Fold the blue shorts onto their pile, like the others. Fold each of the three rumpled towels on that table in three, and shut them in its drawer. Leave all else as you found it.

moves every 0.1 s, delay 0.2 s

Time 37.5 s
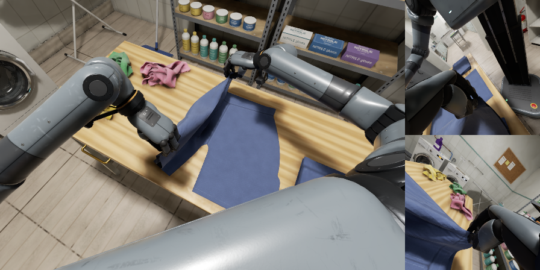C560 R531639396479596521422471556000t517544621i525560625m506560625r487553621e600583296 L474617304500600500412500547000t518456620i525441625m506441624r487447621e395589257 E482560

R511499495501500502500 L518498490
R507500496 L513499493
R503500498
L501500499
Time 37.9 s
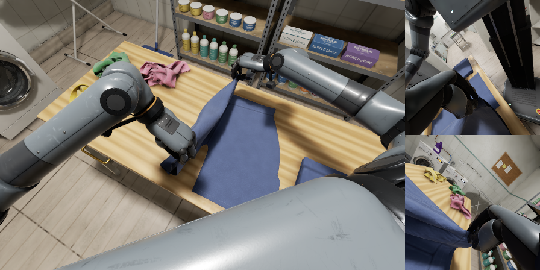C560 R537639392476594523423467555000t517544621i525560625m506560625r487553621e605582292 L485616299499600500412500547000t518456620i525441625m506441624r487447621e398590260 E482560

hold
hold
hold
hold
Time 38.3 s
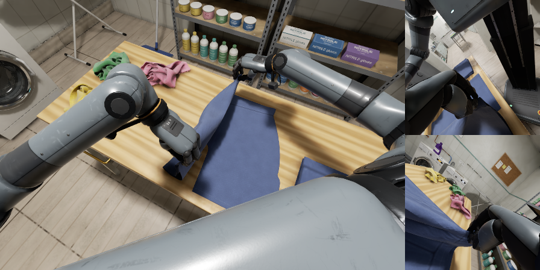C560 R538639392476594523423467555000t517544621i525560625m506560625r487553621e605582291 L486615298500600500412500547000t518456620i525441625m506441624r487447621e399591260 E482560

hold
hold
hold
hold
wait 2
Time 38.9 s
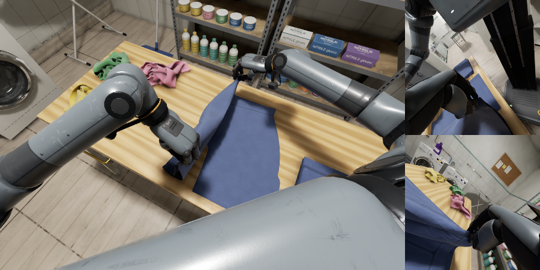C560 R538639392476594523423467555000t517544621i525560625m506560625r487553621e605582291 L486615298500600500412500547000t518456620i525441625m506441624r487447621e399591260 E482560

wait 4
R503499498500500501500 L505500497
R506499497 L510500495
R509499495501499501500 L515499492
R512499493502499502500 L520499489
R515500492501499503500 L525500487500500499500
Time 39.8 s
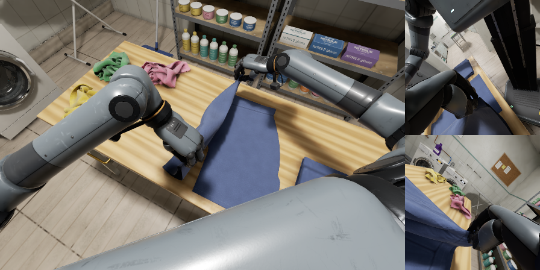C560 R539639391475594523423467555000t517544621i525560625m506560625r487553621e606581290 L489616296500600500412500547000t518456620i525441625m506441624r487447621e400591260 E482560

R516500491501499503500 L528501485
R516500491502500502500 L528502484
R516501491502500502500 L528503485
R517502492501499503500 L528505485
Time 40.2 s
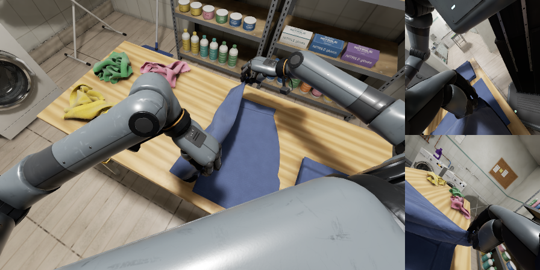C560 R545638387471593525424462553000t517544621i525560625m506560625r487553621e609582285 L500616291500600500412500547000t518456620i525441625m506441624r487447621e404593263 E482560

R517505491501499503500 L528507485
R517506492502499502500 L527509485
R516506492502499502500 L527510486
R515507492501499502500 L526512486
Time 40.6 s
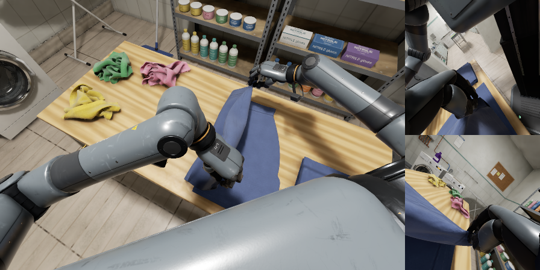C560 R553640384468591527425458551000t517544621i525560625m506560625r487553621e611584279 L512619284500600500412500547000t518456620i525441625m506441624r487447621e412596267 E482560

R515508492501500502500 L526513486
R515509492502500503500 L525514486
R515510492502499503500 L525515486
R514510492502499502500e498506493 L524517487
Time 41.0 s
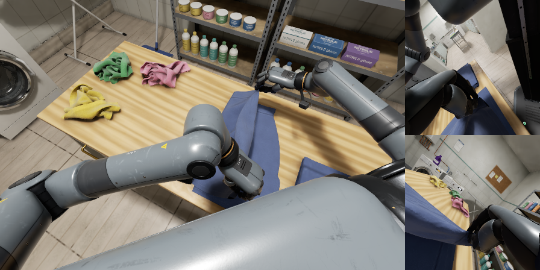C560 R558642381465589529426455549000t517544621i525560625m506560625r487553621e610587274 L522624279500600500412500547000t518456620i525441625m506442624r487447621e420599269 E482560

R514511492501499502500 L522518487
R513511493501499503500 L521520488
R512513493502499503500 L520522488
R511514494502499503500 L519523489
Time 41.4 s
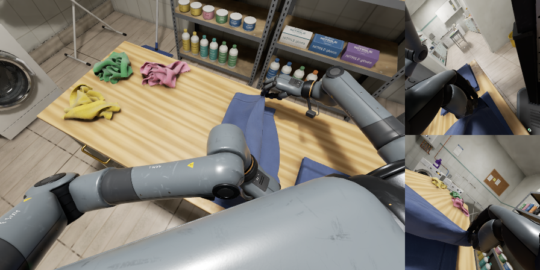C560 R565648377460587531427450547000t517544621i525560625m506560625r487553621e609591270 L534633272500600500412500547000t518456620i525441625m506442624r487447621e428602269 E482560

R510515494502499503500 L518525490
R509515495502499503500 L516526491
R508516496502500503500 L514527492
R507516497502500502500 L511529494
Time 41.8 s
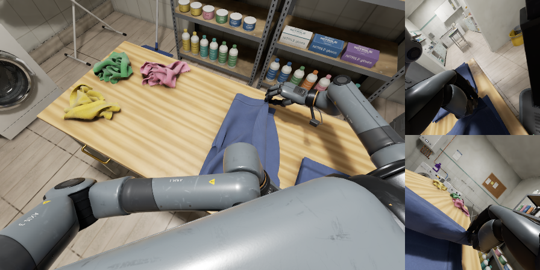C560 R570654374456583533429445544000t517544621i525560625m506560625r487553621e606596268 L542643268500600500412500547000t518456620i525441625m506442624r487447621e434605267 E482560

R505517497502499502500 L508529495
R504516498502499503500 L505527496e506507491
R503514499502499503500 L504524497e505507491
R501511499 L502518499
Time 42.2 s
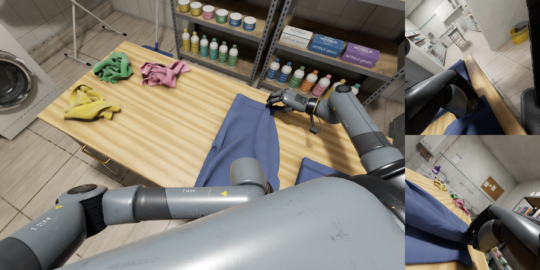C560 R573661373452580535431441541000t517544621i525560625m506560625r487553621e601600270 L547656266500600500412500547000t518456620i525441625m506442624r487447621e439608264 E482560

R500507500501500501500 L500513499
L500506499
R499501500
R500500500 L500500500
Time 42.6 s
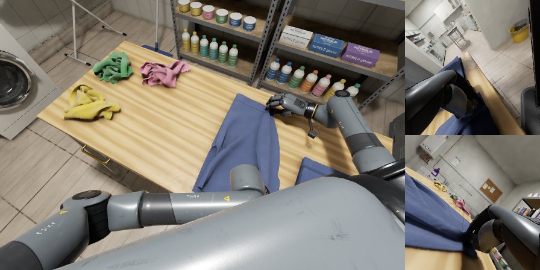C560 R573665373449578536432438540000t517544621i525560625m506560625r487553621e598602273 L548663265500600500412500547000t518456620i525441625m506442624r487447621e440610262 E482560

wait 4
R501501499 L501501499500501500500
R503502499t503515493i499485494m500492496r500501500 L502502499t502484493i499516494m500507497
R503502499t501502499i499493498m500496498r500504500 L503502498t501490496i499512496m500505498r500498500
R503501499500500499500t500491502i500500499m500500499r499508500 L503502498t499502501i500504498m500500499r499494500
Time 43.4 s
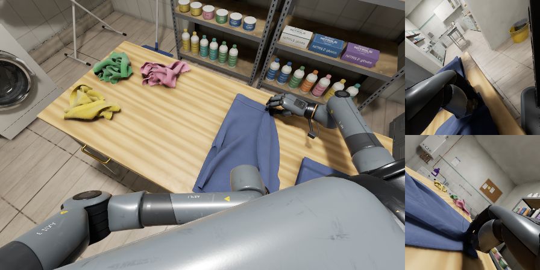C560 R573665373450578536432438540000t517544621i525560625m506560625r487553621e598603273 L548664265500600500412500547000t518456620i525441625m506442624r487447621e441610262 E482560

R503501498t500486503i500503500m500503499 L503501498t499511503i500497499m500496500r499492500
R502500498i500503500m500503500 L503501498t499511503i500497500m500497500
R502500499t500487502i501507501m500506501r499506500 L503501498t499514502i501491501m500493501r499493500
R502500499t500494501i500503500m500503500r500504500 L503501498t500506501i500496501m500497501r500497500
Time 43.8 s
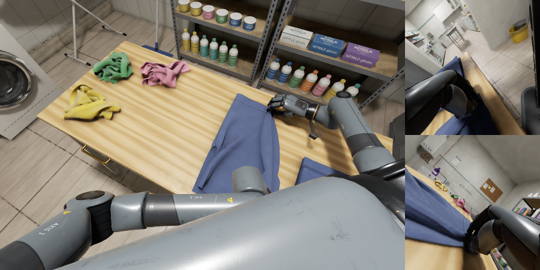C560 R575666372450579536432439540006t517537622i525559624m506560624r486559621e598602273 L549664264500600500412500547001t517459621i524443624m506441624r486442621e442610262 E482560

R503500499t500491501i500505500m500504500r499506500 L504500498t500505500i500495500m500496500r500495500
R504501498t499491501 L504500498i500498500m500498500
R504500497i500502500m500502500 L505499498
R505500497t499491501 L505499498
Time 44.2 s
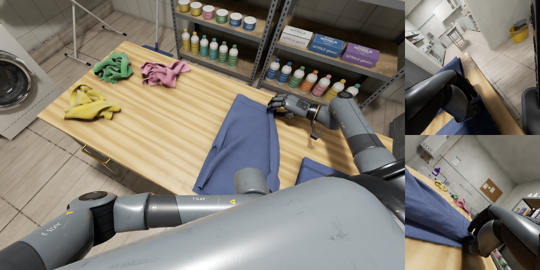C560 R576666372450579536432439540018t517530623i525565625m506565624r486565621e598602273 L551665264500600500412500547018t517471624i525436625m506436625r486436621e444610261 E482560

R506499497 L504500498
R506499496 L504500498
R507498496t499494500 L505499498
R508497496 L505498497
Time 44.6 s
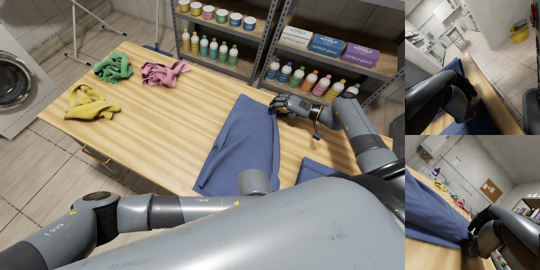C560 R578665371450579536432439540025t517526624i525567625m506567625r486568621e599602272 L553665263500600500412500547021t517472623i525434625m506434625r486434621e445610261 E482560

R508496496e506495497 L505498497
R507495496t499499500 L504499498
R505497497t500504500 L502499498
Rt500506500
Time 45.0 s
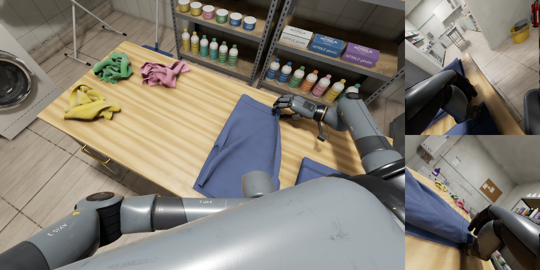C560 R581664369450579536432439540030t516521624i525567625m506567625r486568621e601601270 L555664261500600500412500547021t517472623i525434625m506434625r486434621e447610261 E482560

Rt501505500 Lm500498500
hold
hold
Lm500499501
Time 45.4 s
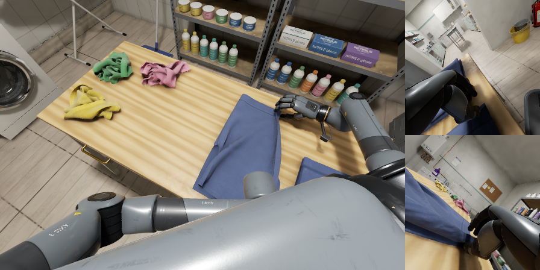C560 R582663368450579536432439540025t516525624i525567625m506567625r486568621e602600270 L555664261500600500412500547021t517472623i525434625m506435624r486434621e448611261 E482560

Le501496506
Le500489516
Le499484522
L500500501e500482524
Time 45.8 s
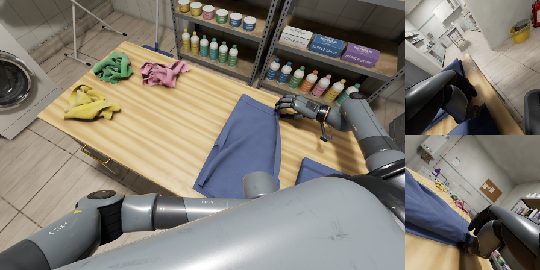C560 R582663368450579536432439540025t517526624i525567625m506567625r486568621e602600270 L555664261500600500412500547022t517472623i525434625m506434625r486434621e448610262 E482560

R500499500 Le502481523
R501496499499500499500 L500497501e502483519
R503492497497500497500 L500492501499500500500e501487513
R505487495494499495500 L499487501e499490509
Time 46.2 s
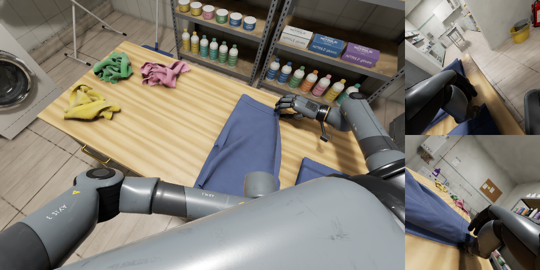C560 R582663368450579536432439540025t517526624i525567625m506567625r486568621e602600270 L555664261500600500412500547022t517472623i525434625m506434625r486434621e447602272 E482560

R506482492492498493500 L498482502e497492507
R506479490491497491500 L496478505
R505478488491497491500 L495476507e494488511
R503484491493498493500 L496483506e497483515
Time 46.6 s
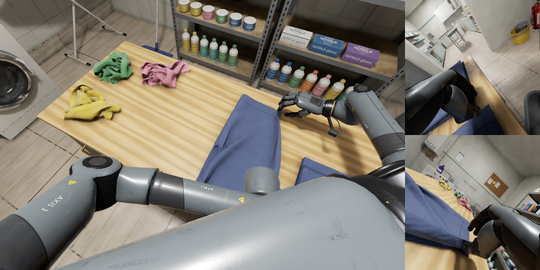C560 R584657365457586527426449544024t517526624i525567625m506567625r486568621e607595266 L555658262500600499412500547022t517472623i525434625m506434625r486434621e447598276 E482560

R501493496 L498493503500500501500e501481515
R500499499 Le503481514
R501497497499500499500 L497497503t500502500i500498500m500499499r500499500
R501490490498500495500 L488488510
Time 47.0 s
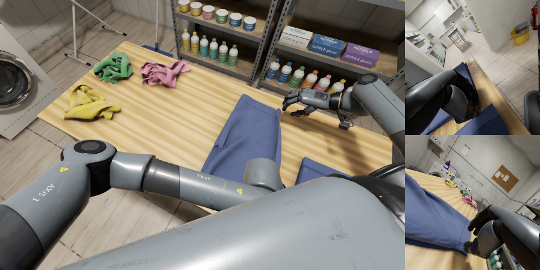C560 R586652362464591519421459546024t517526624i525567625m506567625r486568621e614586263 L554652264499600500412500547022t517472623i525434625m506434625r486434621e445591282 E482560

R501483484497499492500 L477481518t500503500i500498500m500498500r500498500
R499481480496498492500 L467480523r500498500
R498483480496498492500e514468487 L462482527t500502500i500498500m500498500r500497500
R498486482496499491500 L461485529r500498500
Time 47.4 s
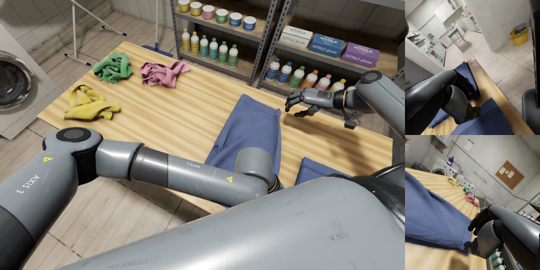C560 R586648358470594516418466547024t517526624i525567625m506567625r486568621e617581259 L548647268499600500412500547025t517474623i525432625m506433624r486433621e440585285 E482560

R498490483496499492500 L461488529500499500500t500502500i500498500m500498500r500498500
R499493485497499494500 L462491527500496500500
R500495487498499496500 L464493525500492501500t500502500i500498500m500498500r500498500
R499496488498500497500 L465494524500490501500
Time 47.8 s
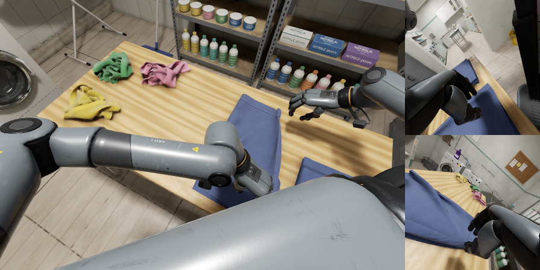C560 R586642348483598509414481547024t517526624i525567625m506567625r486568621e622567254 L530639282500600500411500546029t517476623i526430625m506430624r485430621e424578286 E482560

R499497489 L465494523500489501500t500502500i500498500m500498500r500498500
R500497490499500498500 L464495524500488501500
R500497489 L463496524499488500500t500502500i500498500m500498500r500499500
R500497490499500498500 L463496524499488500500r500499500
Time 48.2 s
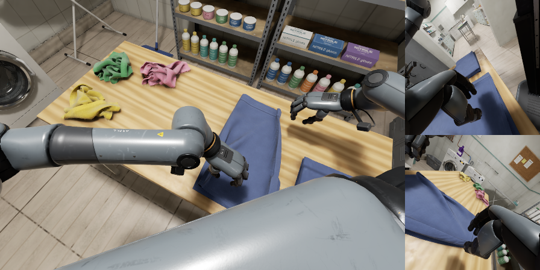C560 R586640344487599507413485547024t517526624i525567625m506567625r486568621e624563251 L516636291500600500406500534032t517478623i526429625m506429624r485428621e409574281 E482560

R500498491 L463497524500488501500t500502500i500498500m500498500r500498500
R499499492499500498500e501491497 L463497523500488501500
R499499493 L464498522500489500500t500502500
R499499495499500499500 L467499521500490500500i500499500m500499500
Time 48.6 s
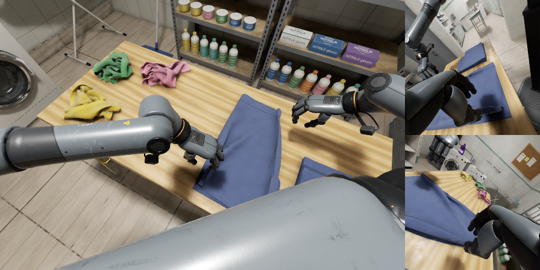C560 R586639339490599506413488547024t517526624i525567625m506567625r486568621e624560247 L498635303500600499401500514037t517480623i526426625m506426624r485426621e397570273 E482560

R500500497499500499500 L472500517500491501500r500499500
R500500498 L479500513500494501500
L487500508500496500500
R500500500500500499500 L494500504
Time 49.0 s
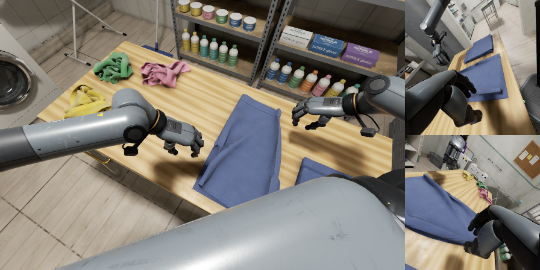C560 R586639337492600504412490547024t517526624i525567625m506567625r486568621e624558247 L485634311500600499400500499039t516481623i526425625m506425625r485425621e389567266 E482560

hold
hold
hold
B500500499
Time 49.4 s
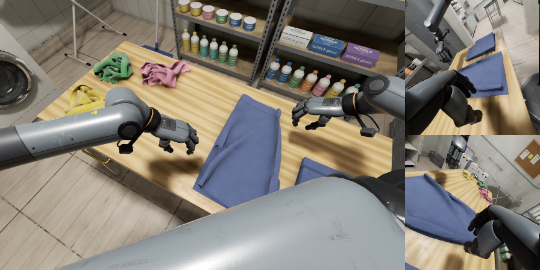C560 R586639337492600504412491547024t517526624i525567625m506567625r486568621e624557247 L483634313500600499400500497039t516481623i526425625m506425625r485425621e387566264 E482560

B498500493
B495500483
B493500471
R502500497 L502499498 B490500462
R502500498 B488501453
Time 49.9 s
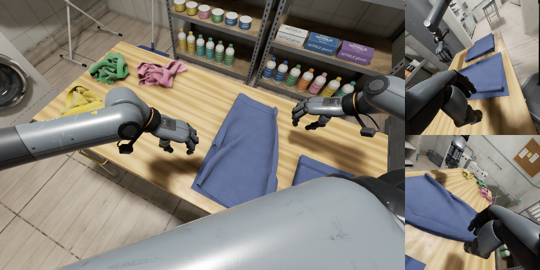C560 R586639337493600504412492547024t517526624i525567625m506567625r486568621e624557248 L483634313500600499400500497039t516481623i526425625m506425625r485425621e387566263 E482560

B485501446
R501499499 B484501439
L500500500 B482501434
B481501428
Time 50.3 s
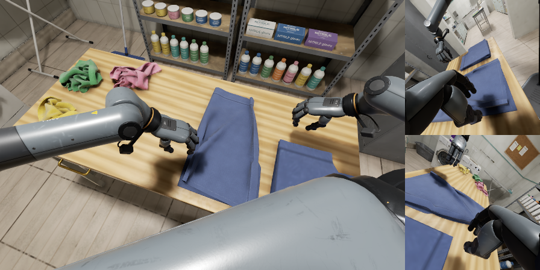C560 R586639337492600504412491547024t517526624i525567625m506567625r486568621e623557250 L483634313500600499400500497039t516481623i526425625m506425625r485425621e386566262 E482560

B479502424
L501499499 B479502421
B478502420
B478502421
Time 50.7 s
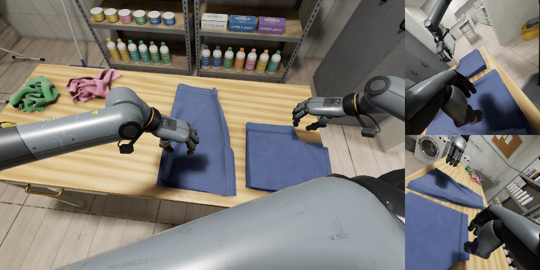C560 R586639337492600504412491547024t517526624i525567625m506567625r486568621e623557251 L483634313500600499400500497039t516481623i526425625m506425625r485425621e386566262 E482560

B479502422
B480502424
B480502428
B481502433
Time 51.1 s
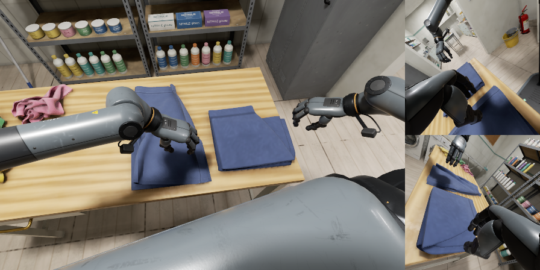C560 R586639337492600504412491547024t517526624i525567625m506567625r486568621e623557251 L483634313500600499400500497039t516481623i526425625m506425625r485425621e386566262 E482560

B483501439
B486501446
B488501454
L498501501 B490501461
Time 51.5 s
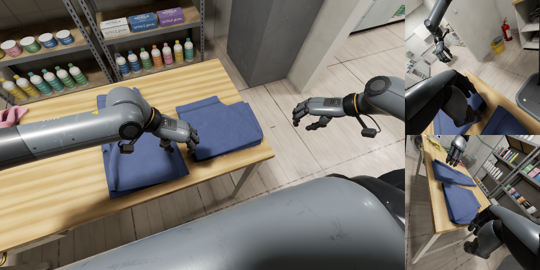C560 R586639337492600505412491547024t517526624i525567625m506567625r486568621e623557249 L483634313500600499400500497039t516481623i526425625m506425625r485425621e386566263 E482560

R498500501 B492501470
L499500500 B495501480
B497501490
R499500501 L498500500
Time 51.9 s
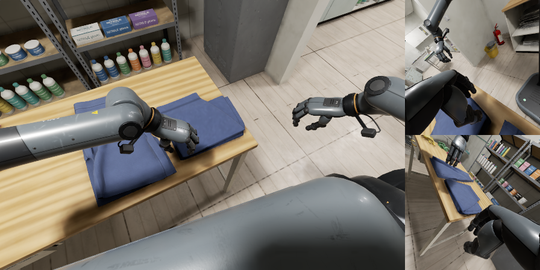C560 R586639337492600505412491547024t517526624i525567625m506567625r486568621e624557247 L483634313500600499400500497039t516481623i526425625m506425625r485425621e387566264 E482560

hold
R499500501
hold
hold
